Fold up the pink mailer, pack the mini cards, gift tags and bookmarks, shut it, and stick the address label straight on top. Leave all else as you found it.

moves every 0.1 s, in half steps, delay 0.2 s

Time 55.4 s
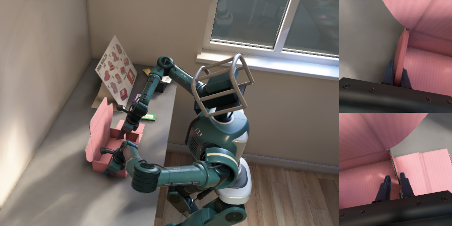C539 R462783545456590509519499598023e512713607 L451788489450586510520500598009e498708419

R528476571496500468486
R524500591495502472500
R519518595494502477500e546520554
R513532595496500482500
R508540594499500485493
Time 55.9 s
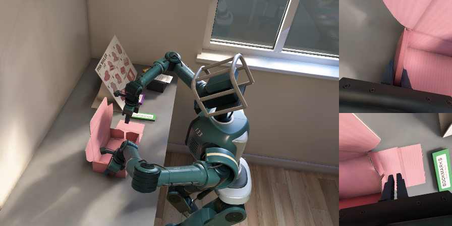C539 R469772561488599503520500598008e521711616 L451788489450586510520500598009e498707419

R506546595500500487500
R506542587499500490500
R503526554
hold
hold
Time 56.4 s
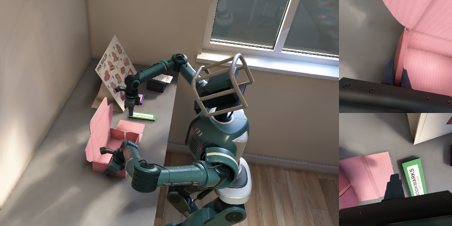C539 R472782585500600500520500598000e532719628 L451788489450586510520500598009e498707419

hold
R498502501499500498500
hold
R506514500
R518538498e511508509
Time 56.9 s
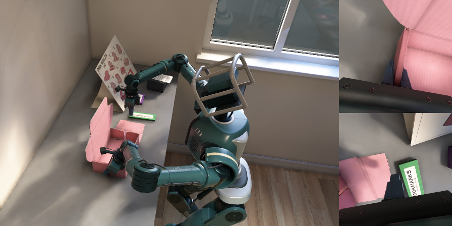C539 R472783586501600500519500598000e533719628 L451788489450586510520500598009e498707419

R521552499498502501500e511512509
R511548501
R503534501
hold
hold
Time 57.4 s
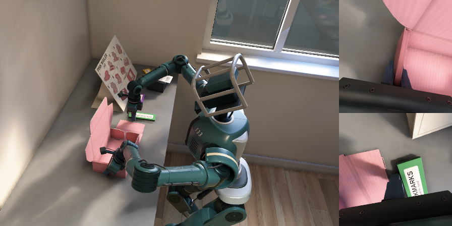C539 R476793586501600500520500598000e535722630 L451788489450586510520500598009e498707419

R497508492
R496506487
R496504480
R496500480
R497490486
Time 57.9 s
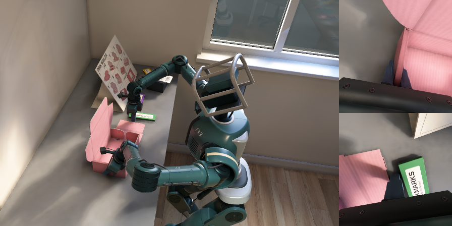C539 R475793585501600500520500598000e534722629 L451788489450586510520500598009e498707419

R496478489
R497464484
R495456478
R494456470498498501500
R493462466
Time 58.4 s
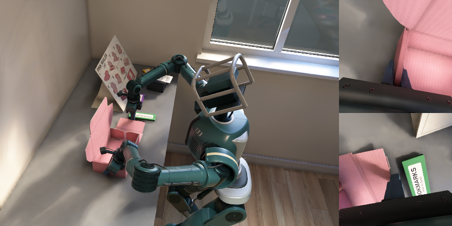C539 R475787583501600501521499598000e533721628 L451788489450586510520500598009e498707419

R491468459492498501500
R487476454484498503500e491488491
R484490453475500506500
R480498454466500507500
R478498459462500506500
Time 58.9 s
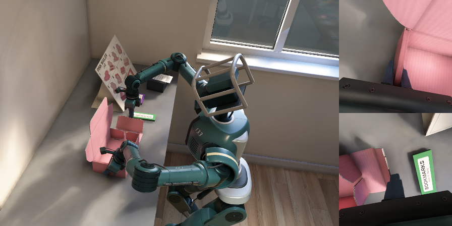C539 R473778574499600494520506598000e530717625 L451788489450586510520500598009e498707419

R479502463466500507500
R486520477477500506500
R491532492489500504500
R496510493498500501500
R497478484506500498500
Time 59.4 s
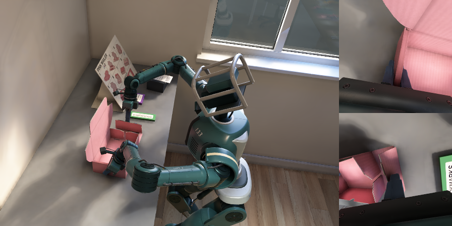C539 R469780565494594468519533593000e531722628 L451788488450586510520500598009e498707419

R495464472508500497500
R492466465508500499510
R491470461512500498507e468470468
R491476461514500497516e463466460
R492484465516500497500
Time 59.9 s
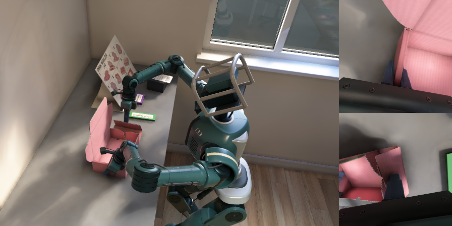C539 R467774559495596473519527594000e527719624 L451788489450586510520500598009e498707419

R493490473516500497527
R494494477514500497500
R494498477514500497534
R494502475518500496500
R494504475518500496527
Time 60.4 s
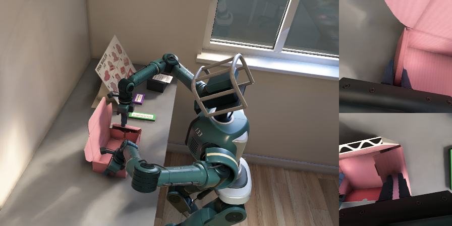C539 R465770551497599487520513597018e518712614 L451788489450586510520500598009e498707419

R494508477514500497500
R496510480509500497500
R496508489
hold
hold
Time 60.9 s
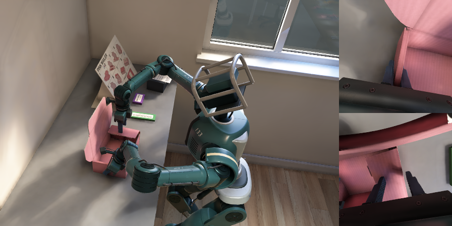C539 R464771544500600500520500598050e511709603 L451788489450586510520500598009e498707419

R498504501491500511514
R496508501484502520500
R496512501478502522500
R496516499473502522508
R497518497480504522500e528516539
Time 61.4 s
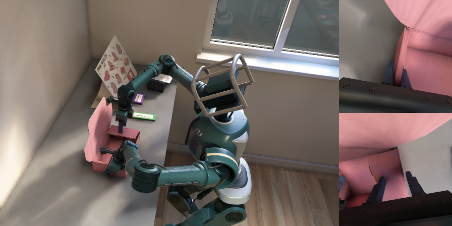C539 R464772545490599492520510597050e514711607 L451788489450586510520500598009e498708419

R496518493491504522495e518504522
R496518489509502516500
R495516491526502508500
R496514495534502501500
R496514501534502499492
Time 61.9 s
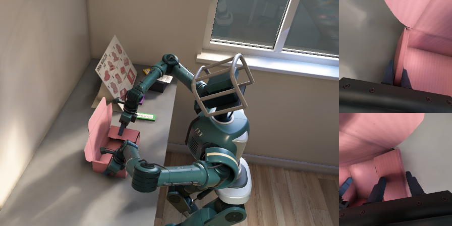C539 R463776543473595484519522596049e518713614 L451788489450586510520500598009e498707419

R496524506525502511500
R496532508515500525487
R497532511508500529500
R499528515504500526481e504502505
R499518515503500516500
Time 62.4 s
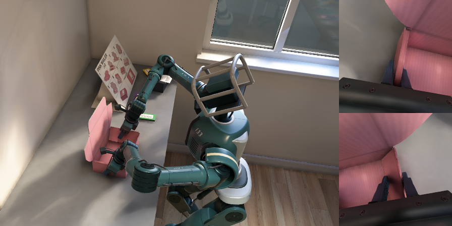C539 R462782543460591508520500598029e512710605 L451788489450586511520499598009e498707419

R499512517501500504485
R500508513
R499506509
R500514506
R499524504
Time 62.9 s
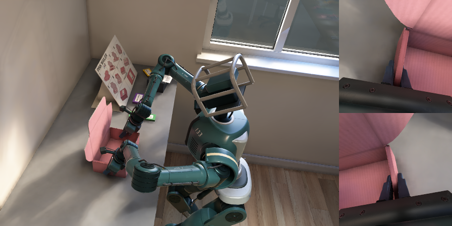C539 R462785545451587509519501598012e513710606 L452788489450586511520499598009e498708419

R499530504501502497500
R499532504
R499532503
R501530502
R501526502
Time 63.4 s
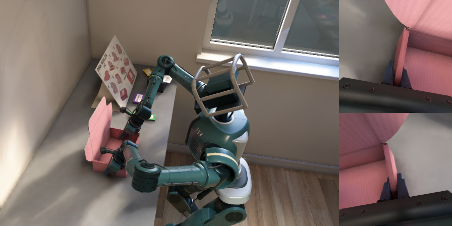C539 R462787546450586510520500598010e513711606 L452788489450586511520499598009e497708419

R501526502
R501530502
R501532502
R501532502
hold
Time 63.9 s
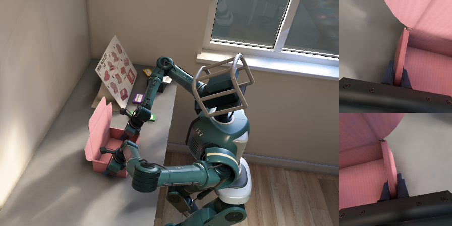C539 R462789546451586510520500598010e512713606 L452788489450586511520499598009e497708419

hold
hold
R498502501500500500500 L498502501500500500500
hold
R496502499
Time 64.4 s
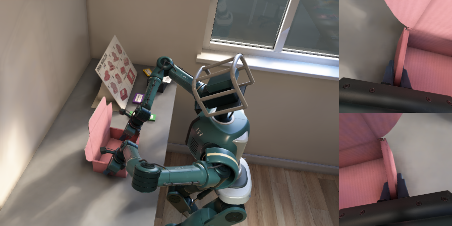C539 R463790546452587510520500598010e512713606 L452788489450586511520499598009e497708419

hold
R500500500500500500500 L500500500500500500500
hold
L498500501
hold
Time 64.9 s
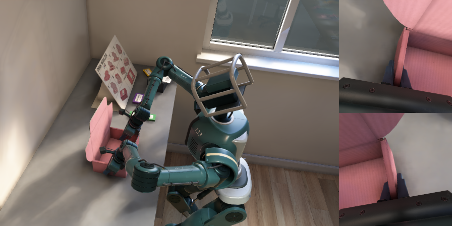C539 R463790546453588510520500598010e512713606 L452788489451587510520499598009e498707419

R498500501500500500511 L500500500500500500511
hold
R500502500
hold
hold
R506486500499500496500 L506480498498498494500
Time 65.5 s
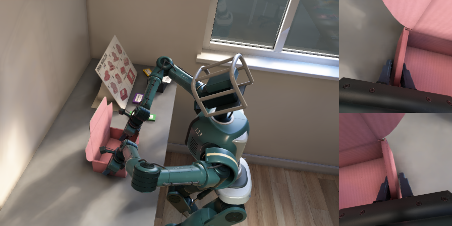C539 R462790546453588510520500598021e512713606 L452788489451587511520499598020e498707419

R518458498497500484505 L515448493496498482505
R526430496494500475500 L523422492495500472500
R528416495494500470512 L527412493493500466496
R527422504493512473500 L524414477493500466500
R529442518491532478509e520476510 L516424453494502468483
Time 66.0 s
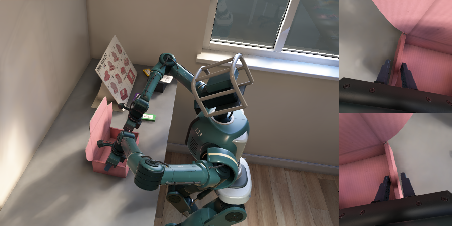C539 R467779545465594507520500598030e515709608 L455776488464593507519500598025e500702418

R527466531491548484500e525480517 L506434430495500472500
R523484539491556491509 L498442418494500475491
R520494542491560492500 L480450427495500478500
R520498546491560492508 L457458447496500480500
R518500555492560494500 L435470477496500487500
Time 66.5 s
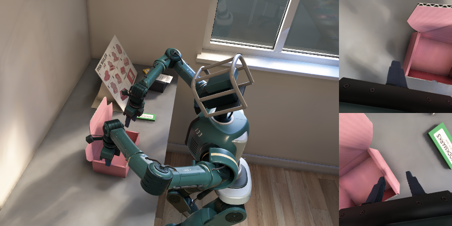C539 R473767551482598507550504586050e521704612 L458758474488599503520500598000e507698411

R517500564492558494506 L425484508497500492500e461500568
R515498577492552494500 L419492523
R510500594494546494503e553516546 L418494525497500499500
R504502602496536495500e557520544 L441498520497500499500
R501502605497530497504e556524540 L473500509
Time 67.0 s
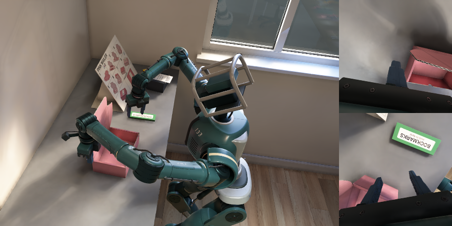C539 R479767571492600506591505542068e531706622 L438750470500600501520499598000e500699423

R501502605497526497500e552526535
R501502603497524497504e546526529 L497500499
R499504604497524497500e542524524
R499504604497526497503e535518518
R499510604497526499500
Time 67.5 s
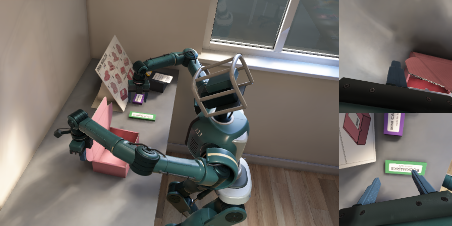C539 R479767597497600503598503518076e546713633 L433749472500600500520500598000e495701432

R498518602497524499503
R500532601499524496500
R499544593499522498500
R499538568499516498500
R499516528
